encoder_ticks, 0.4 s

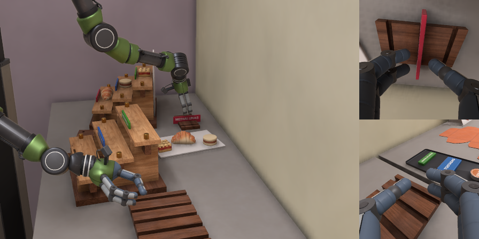R joints 1 -23 80 144 -26 -50, 461 -254 142, 87 -43 -26, -45 -90 0, 21, tips 0 -20 145, 12 18 147, -12 19 147. L joints 38 16 56 -43 -57 -81, 454 581 65, 19 8 -98, -39 92 0, 24, tips 0 22 146, 12 -20 147, -12 -20 147. Torso joints 816. Base. Camera 746 -1242 753, -16 92 -37, 99 17 0
2056,1787,2957,3685,1752,1480,21,0,-20,145,12,18,147,-12,19,147,2477,2229,2683,1555,1394,1125,24,0,22,146,12,-20,147,-12,-20,147,816,0,0,2048

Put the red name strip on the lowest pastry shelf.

2056,1787,2957,3687,1752,1479,20,0,-20,145,12,19,146,-12,18,147,2476,2280,2545,1508,1455,1207,25,0,22,146,12,-20,147,-12,-20,147,816,0,0,2048
